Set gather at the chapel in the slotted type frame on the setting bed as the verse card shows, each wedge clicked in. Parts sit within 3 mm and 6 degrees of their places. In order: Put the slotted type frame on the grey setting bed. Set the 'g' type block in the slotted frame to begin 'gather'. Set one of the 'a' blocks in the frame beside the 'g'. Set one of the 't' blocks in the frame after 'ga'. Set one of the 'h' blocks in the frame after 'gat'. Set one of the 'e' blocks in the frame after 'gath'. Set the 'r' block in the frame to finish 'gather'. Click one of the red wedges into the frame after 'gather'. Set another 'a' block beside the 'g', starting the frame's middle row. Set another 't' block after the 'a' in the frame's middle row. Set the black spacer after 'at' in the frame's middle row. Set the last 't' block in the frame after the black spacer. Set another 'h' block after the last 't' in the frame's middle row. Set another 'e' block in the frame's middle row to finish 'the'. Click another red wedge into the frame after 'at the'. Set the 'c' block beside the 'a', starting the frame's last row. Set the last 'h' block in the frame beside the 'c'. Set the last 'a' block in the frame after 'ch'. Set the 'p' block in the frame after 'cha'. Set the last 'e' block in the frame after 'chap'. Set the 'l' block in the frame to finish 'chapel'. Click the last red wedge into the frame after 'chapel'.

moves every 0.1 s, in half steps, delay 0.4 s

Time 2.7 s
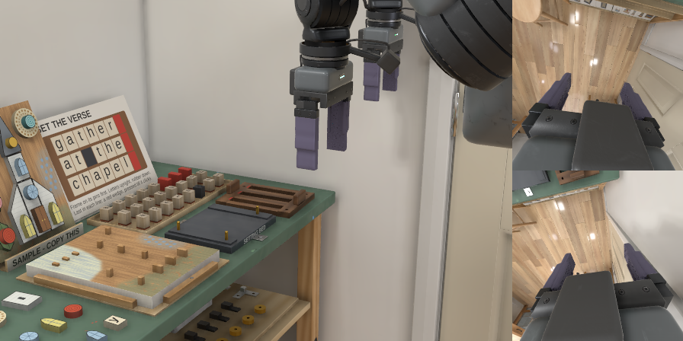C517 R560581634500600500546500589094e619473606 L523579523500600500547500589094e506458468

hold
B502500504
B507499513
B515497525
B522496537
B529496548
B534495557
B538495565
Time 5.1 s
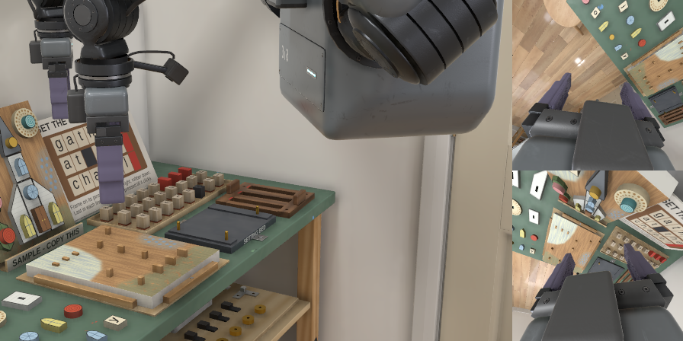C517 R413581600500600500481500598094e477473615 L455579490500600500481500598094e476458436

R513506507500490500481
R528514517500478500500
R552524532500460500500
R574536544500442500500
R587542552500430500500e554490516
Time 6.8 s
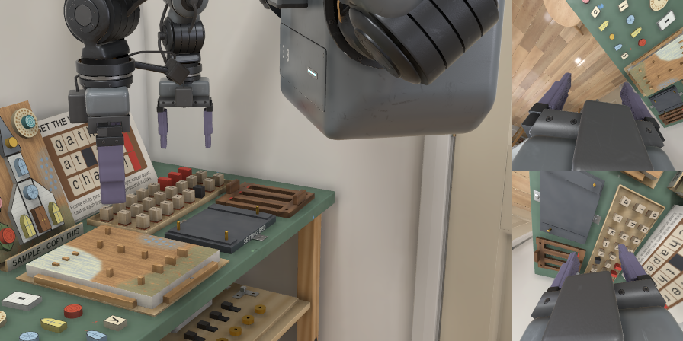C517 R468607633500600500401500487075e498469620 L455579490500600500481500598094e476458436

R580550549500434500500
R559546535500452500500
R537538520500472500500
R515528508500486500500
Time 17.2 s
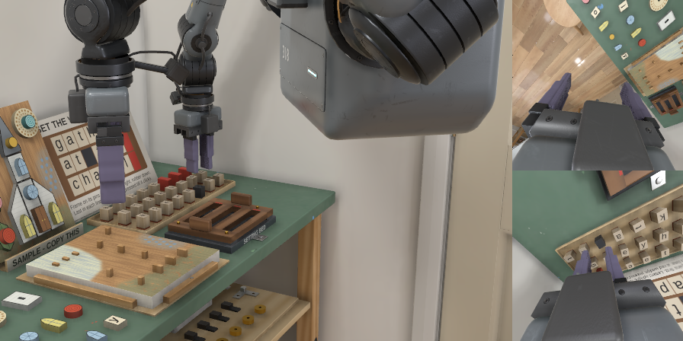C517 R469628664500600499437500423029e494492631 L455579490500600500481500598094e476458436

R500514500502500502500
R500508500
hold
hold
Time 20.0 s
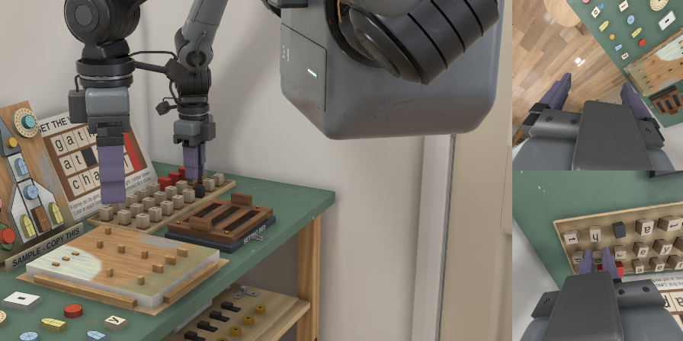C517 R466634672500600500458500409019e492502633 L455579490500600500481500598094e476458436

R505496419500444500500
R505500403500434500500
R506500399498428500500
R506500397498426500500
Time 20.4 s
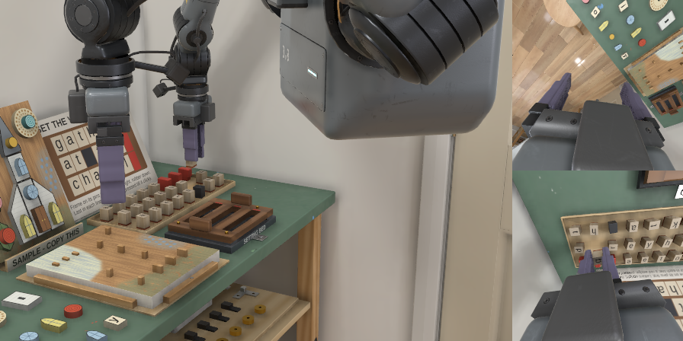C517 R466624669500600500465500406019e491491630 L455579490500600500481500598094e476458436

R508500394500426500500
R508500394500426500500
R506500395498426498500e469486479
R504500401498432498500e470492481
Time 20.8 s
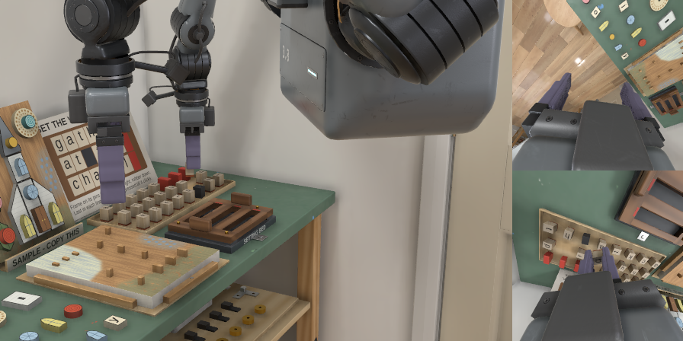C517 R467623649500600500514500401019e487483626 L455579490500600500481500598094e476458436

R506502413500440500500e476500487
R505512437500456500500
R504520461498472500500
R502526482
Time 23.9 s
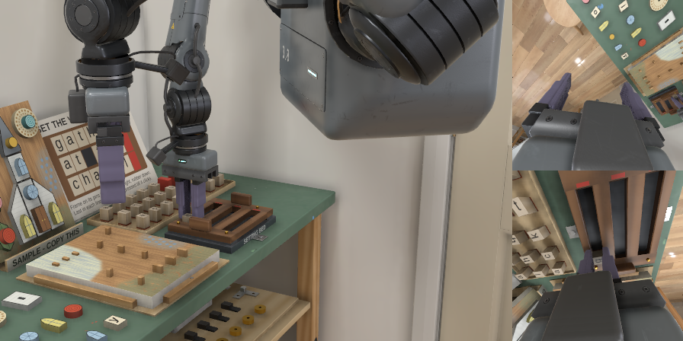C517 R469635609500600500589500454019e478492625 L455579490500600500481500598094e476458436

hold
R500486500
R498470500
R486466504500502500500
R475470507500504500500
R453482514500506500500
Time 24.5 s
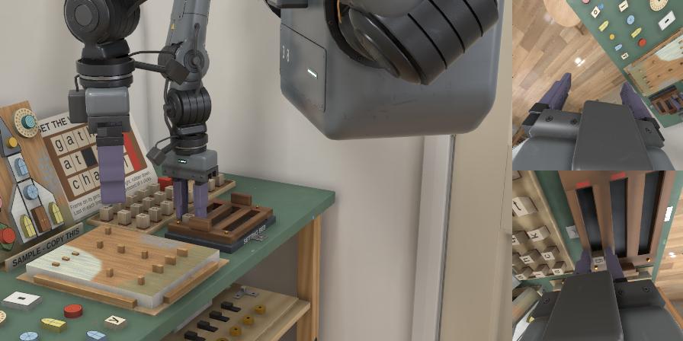C517 R469635609500600500589500454030e478492625 L455579490500600500481500598094e476458436

R432494518500506500500e487502493
R422498521500506500500
R426502521500506498500
R445508514500506500500
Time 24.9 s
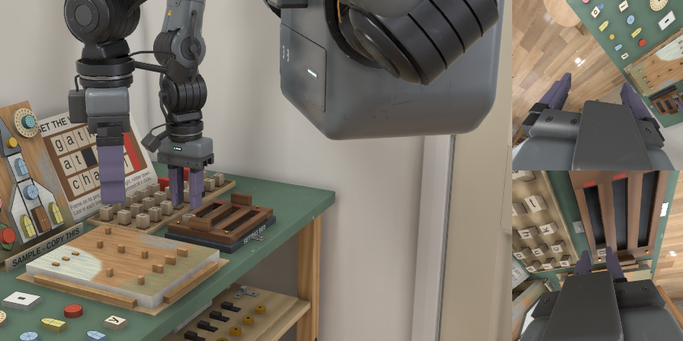C517 R466628610500600500588500452030e477485622 L455579490500600500481500598094e476458436

R467516508
R486520504500502500500
R496520502
R500514502
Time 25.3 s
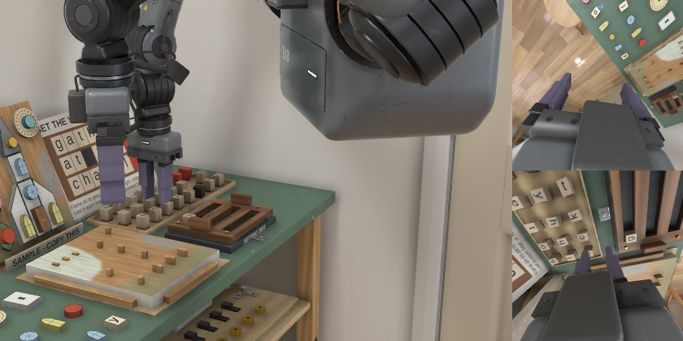C517 R450628614501600500586499448030e475487622 L455579490500600500481500598094e476458436

R500508500
hold
hold
hold
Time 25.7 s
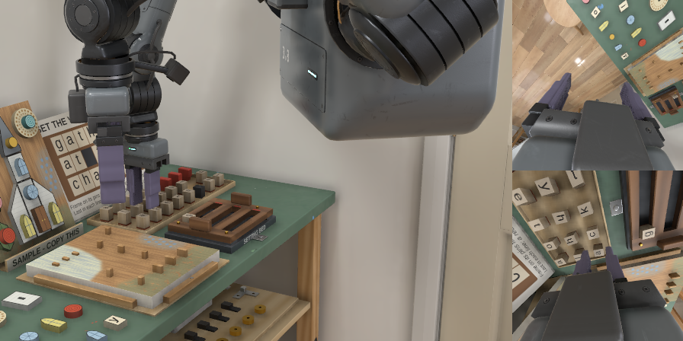C517 R446632615501600500584499446030e474492623 L455579490500600500481500598094e476458436

R500506500
R500514498
R502518498500498500500
R502518500
R500514502
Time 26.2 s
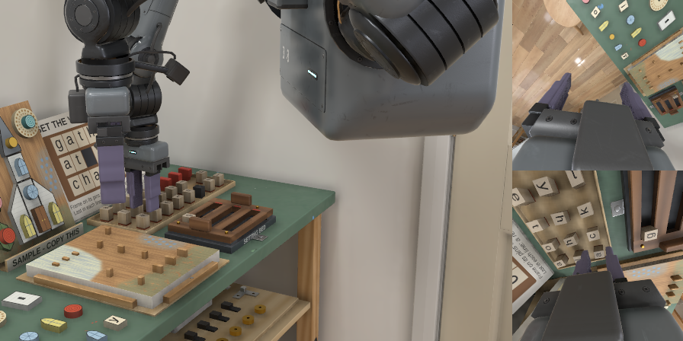C517 R446633615500600500584500447030e474493624 L455579490500600500481500598094e476458436

R498508500
R500504500
hold
R500500500
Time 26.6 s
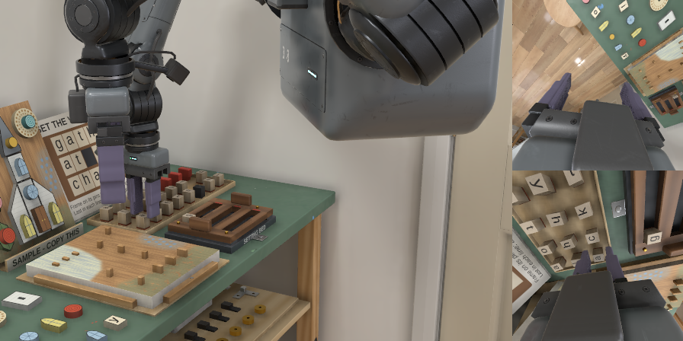C517 R446636615500600500585500447030e474497625 L455579490500600500481500598094e476458436

R500500500500500500470
R500500500
hold
hold
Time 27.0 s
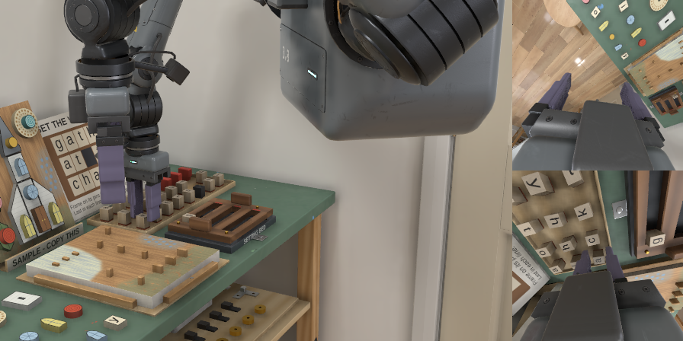C517 R446637615500600500585500447030e474498625 L455579490500600500481500598094e476458436

hold
R500502500
hold
hold
R500488500
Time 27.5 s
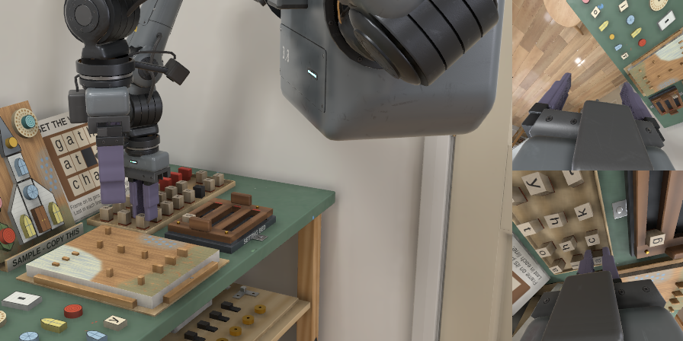C517 R446637615500600500585500447019e474498625 L455579490500600500481500598094e476458436

R500470500
R498452500
R502444500
R514450498
R528464499500498500500
R554482498500496500500
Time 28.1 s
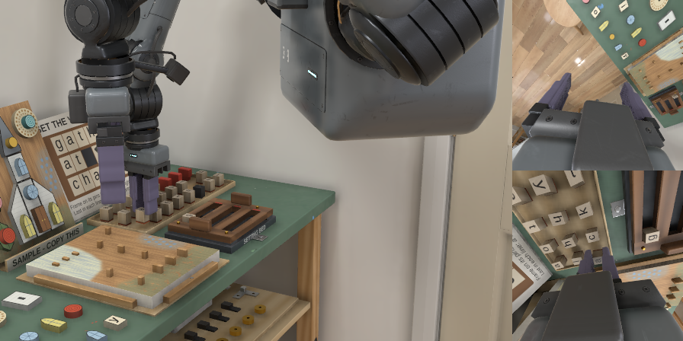C517 R446633615500600500585500447019e474495624 L455579490500600500481500598094e476458436

R576494499500494500500e511474493
R586500498500492500500
R580502499500494500500
R562512499500496498500
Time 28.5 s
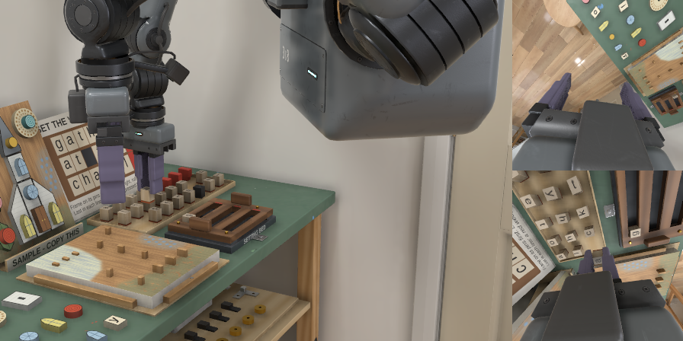C517 R450623615500600500586500448019e476484621 L455579490500600500481500598094e476458436

R538520500
R516526498500498500500
R504526500
R500518500
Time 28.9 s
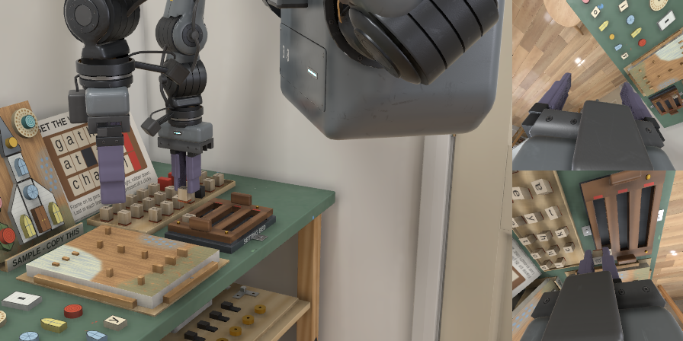C517 R468624615500600500588500452019e479479620 L455579490500600500481500598094e476458436

R500510500
hold
R500502500
hold
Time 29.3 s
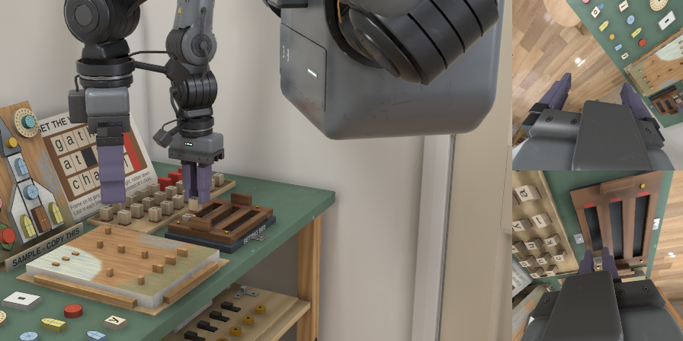C517 R472629614500600500588500453019e480484623 L455579490500600500481500598094e476458436

hold
hold
hold
R500504498
R498506496
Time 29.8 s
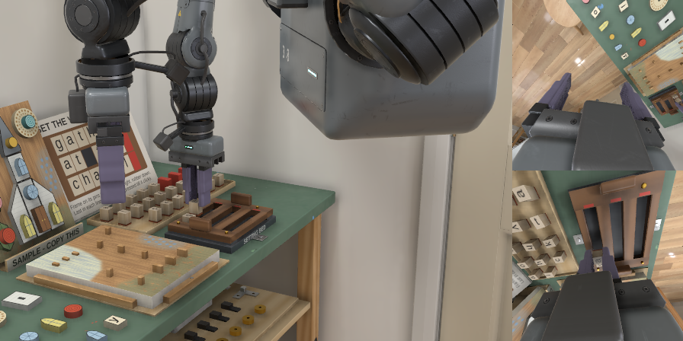C517 R472630614500600500588500453019e480485624 L455579490500600500481500598094e476458436

R498508496
R498510496
R500510496
R498510496
R498510496
R500510498
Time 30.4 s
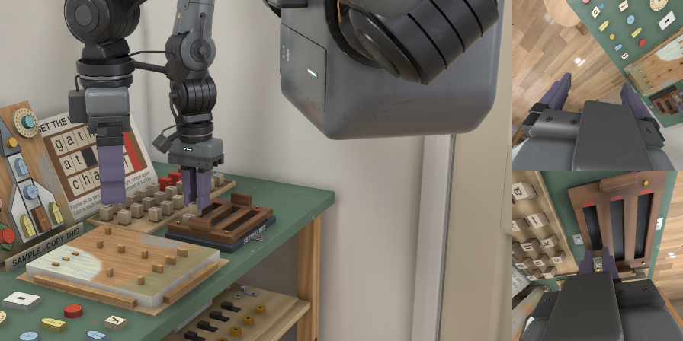C517 R471631614500600500588500453019e480487624 L455579490500600500481500598094e476458436

R500510498
R500506498
R498504498
R498502500500500500511
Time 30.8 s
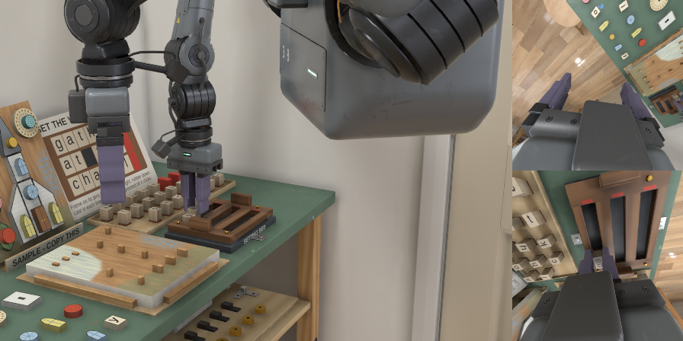C517 R471633613500600500588500453019e480489625 L455579490500600500481500598094e476458436

R500500500
hold
hold
hold
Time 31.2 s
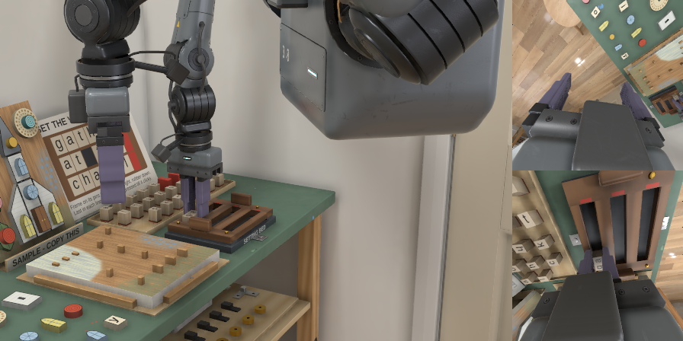C517 R471635612500600500588500453019e481491626 L455579490500600500481500598094e476458436

hold
hold
hold
R500486500
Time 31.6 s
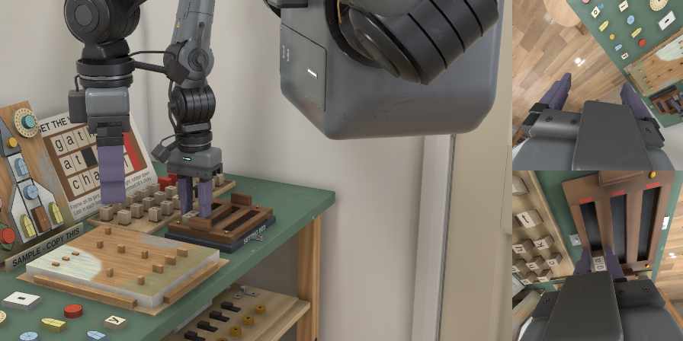C517 R471635612500600500588500453030e481491626 L455579490500600500481500598094e476458436

R500472502500502500500
R497466508500512500500
R496470515500524500500
R489482529500546500500
R483494544500568500500
R482500552500580500500
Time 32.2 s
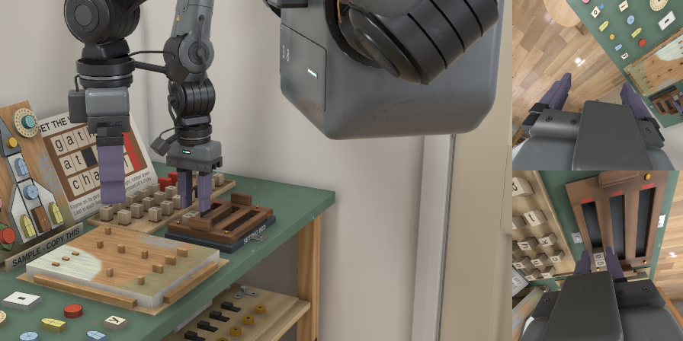C517 R471631613500600500588500452030e480488625 L455579490500600500481500598094e476458436

R480502555500586500500
R480500557500590500500
R481500559500588500500
R480500555502582500500
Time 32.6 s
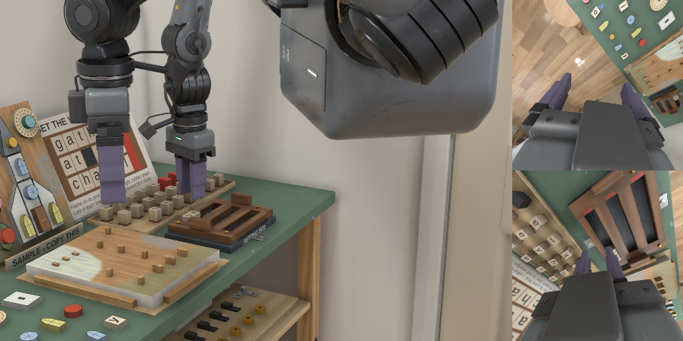C517 R468627620500600500561500421030e482483624 L455579490500600500481500598094e476458436

R484500548502574500500
R488508534500554500500
R492516521500534500500
R495520509500516500500
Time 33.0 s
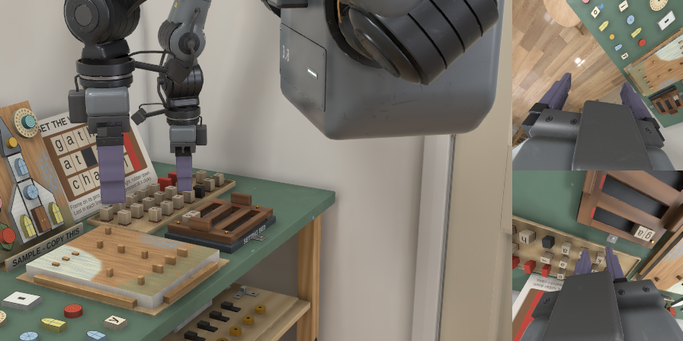C517 R464628633500600500498500400030e487486627 L455579490500600500481500598094e476458436

R498520502
R500514500
R500506500
R500502500
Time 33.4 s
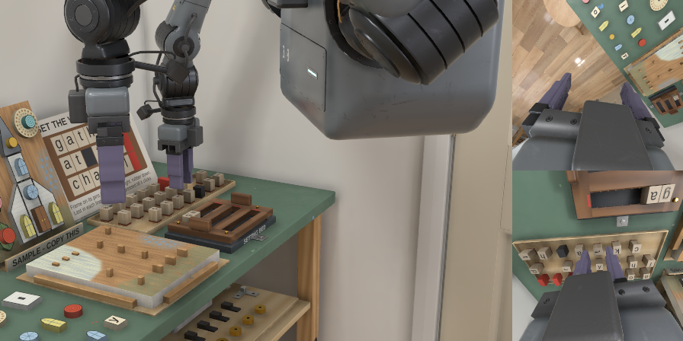C517 R461630640500600500462500408030e490490629 L455579490500600500481500598094e476458436

hold
hold
R500508500
R502514500
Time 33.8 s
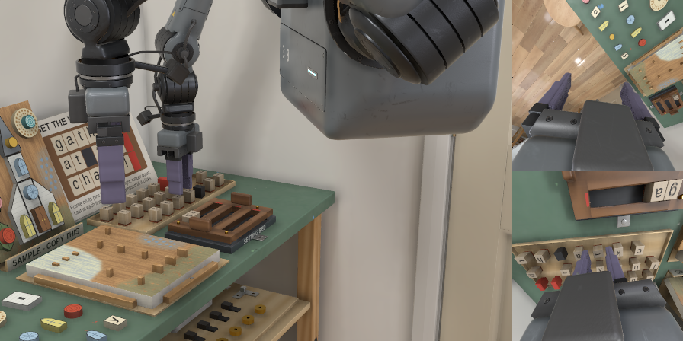C517 R461632640500600500462500408030e490493630 L455579490500600500481500598094e476458436

R502518500
R500518502
R500514500
R500510498
hold
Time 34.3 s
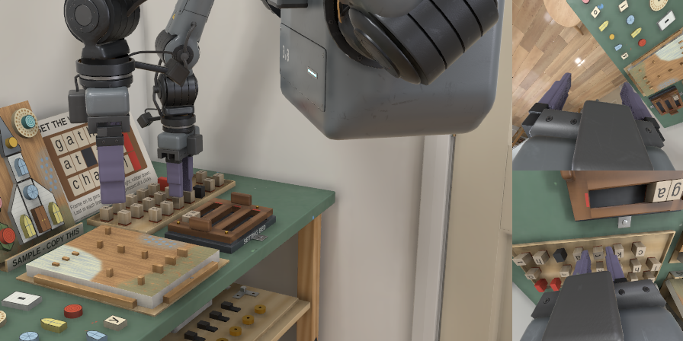C517 R461634640500600500462500408030e490495631 L455579490500600500481500598094e476458436

hold
R498500502502500500470
hold
hold
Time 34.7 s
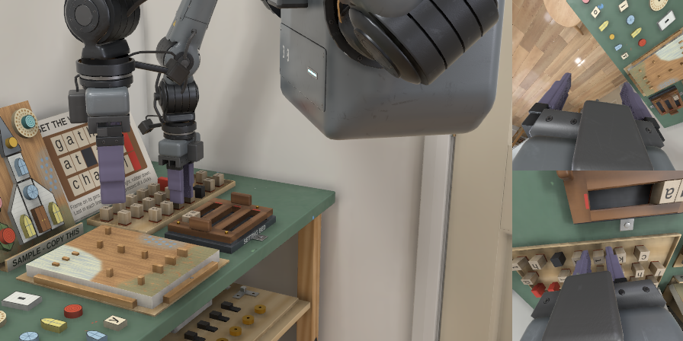C517 R461637640500600500462500408030e490498632 L455579490500600500481500598094e476458436

hold
hold
hold
hold
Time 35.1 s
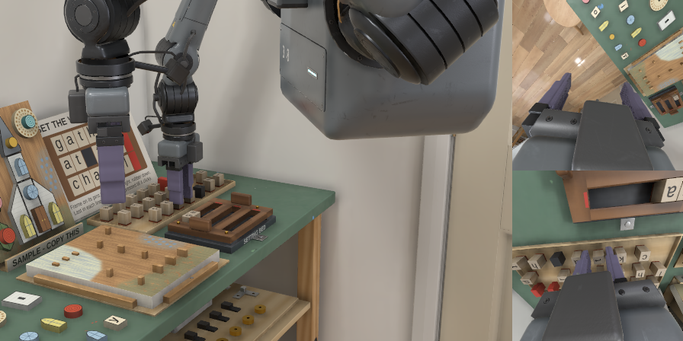C517 R461638640500600500462501408030e490498632 L455579490500600500481500598094e476458436

hold
R500486500
R500470500
R500452500e494450483
R502444498498498500500e493442479
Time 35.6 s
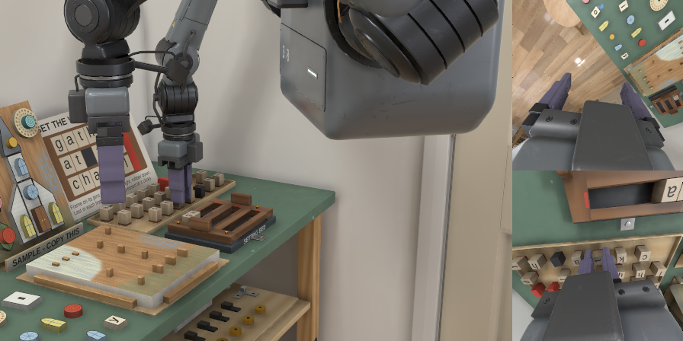C517 R461638640500600501462501408019e490498632 L455579490500600500481500598094e476458436

R503450494498488500500
R507464487500476500500
R515484474500454500500
R520496465500434500500
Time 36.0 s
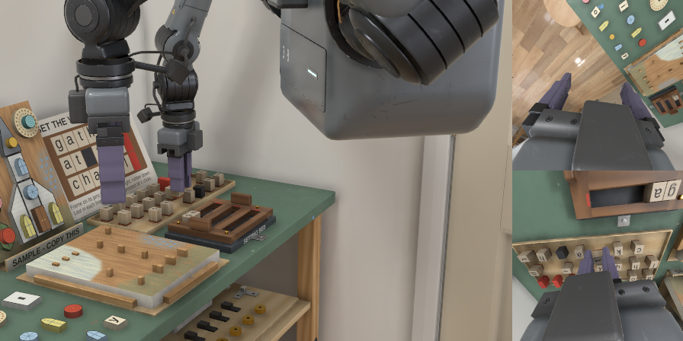C517 R461630640500600501462501408019e489492630 L455579490500600500481500598094e476458436

R523500459500420500500
R525500455498414500500
R527500453498412500500
R527500453500412498500
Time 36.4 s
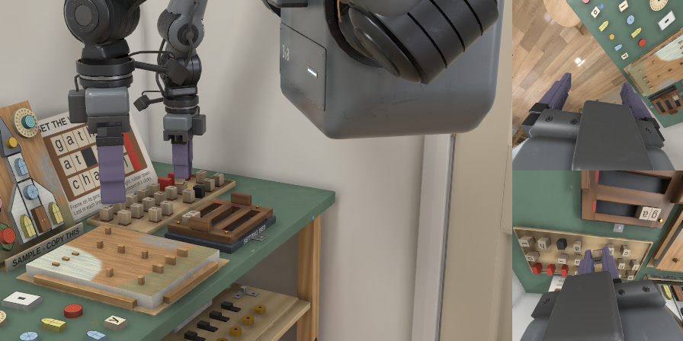C517 R464623636500600500488500401019e488482626 L455579490500600500481500598094e476458436

R525500457500416498500
R522502461500424500500
R517510474500446500500
R510520483498468500500
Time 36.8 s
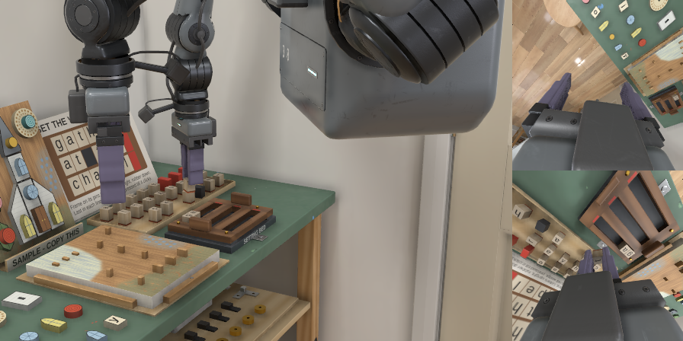C517 R469623626500600500552500415019e484479623 L455579490500600500481500598094e476458436

R503526492498484500500
R500528498e493528511
R500520502
R502510500
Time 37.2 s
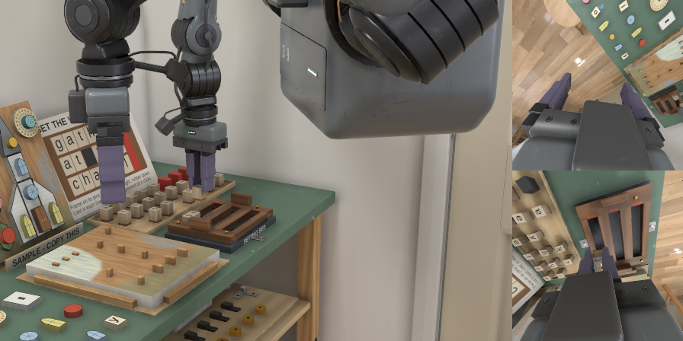C517 R473625618500600500586500449019e481479621 L455579490500600500481500598094e476458436

hold
hold
hold
hold
